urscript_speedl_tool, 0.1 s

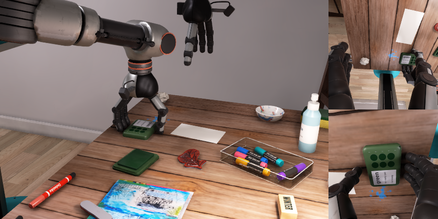R -57 425 956, 0 100 0, -94 0 34, 86, tips 0 -53 145, 23 51 146, 0 51 146, -23 51 147. L 87 256 1057, 0 100 0, -34 0 -94, 126, tips 0 76 145, 23 -74 147, 0 -74 147, -23 -74 147. Camera 1193, 0 37 93, 100 -1 0

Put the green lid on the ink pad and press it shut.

speedl(in_tool([0.000, 0.000, 0.000, -0.04, 0.00, 0.00]), a=5) # right
rq_move(82) # right
set_thumb([0.000, 0.000, 0.000]) # right
set_index([0.000, 0.000, 0.000]) # right
set_middle([0.000, 0.000, 0.000]) # right
set_ring([0.000, 0.000, 0.000]) # right
speedl(in_tool([0.000, 0.000, 0.000, 0.00, 0.00, 0.00]), a=5) # left
rq_move(0) # left
set_thumb([0.000, 0.000, 0.000]) # left
set_index([0.000, 0.000, 0.000]) # left
set_middle([0.000, 0.000, 0.000]) # left
set_ring([0.000, 0.000, 0.000]) # left
